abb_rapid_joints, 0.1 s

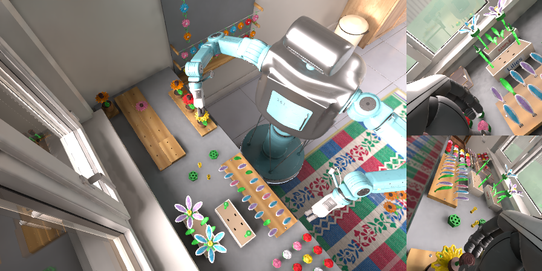R joints -24 56 40 133 84 -74 -24, 350 -361 168, 0 0 -100, 74 68 0, 20, tips 15 27 124, 24 60 125, 7 63 125. L joints 78 81 -71 128 63 -58 39, 470 312 202, 0 0 -100, -97 25 0, 28, tips 15 -25 124, 24 -68 126, 6 -68 125. Torso joints 229. Base. Camera 880 120 1248, -35 -31 -88, -62 78 -3
T_ROB_R: MoveAbsJ [-24.1,56.4,39.9,132.6,84.2,-73.7,-24.0], vmax, fine, tool0;
T_ROB_R: g_MoveTo 19.8;
T_ROB_R: Set_thumb [14.9,26.7,124.1];
T_ROB_R: Set_index [23.8,60.4,125.1];
T_ROB_R: Set_middle [6.8,62.8,124.9];
T_ROB_L: MoveAbsJ [77.8,81.2,-71.1,128.2,62.5,-58.2,38.8], vmax, fine, tool0;
T_ROB_L: g_MoveTo 27.8;
T_ROB_L: Set_thumb [15.1,-25.4,124.5];
T_ROB_L: Set_index [23.8,-68.0,125.6];
T_ROB_L: Set_middle [6.3,-68.5,125.3];
Set_torso [229.1];
Set_base [0.0,0.0,0.0];

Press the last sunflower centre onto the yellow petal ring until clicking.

T_ROB_R: MoveAbsJ [-24.6,55.7,39.1,133.1,83.1,-73.0,-24.0], vmax, fine, tool0;
T_ROB_R: g_MoveTo 5.3;
T_ROB_R: Set_thumb [15.9,34.4,122.3];
T_ROB_R: Set_index [22.9,55.7,123.6];
T_ROB_R: Set_middle [6.7,60.1,123.9];
T_ROB_L: g_MoveTo 27.6;
T_ROB_L: Set_thumb [15.1,-24.9,124.6];
T_ROB_L: Set_index [23.7,-68.1,125.5];
T_ROB_L: Set_middle [6.3,-68.3,125.2];
Set_base [0.1,-0.1,0.0];
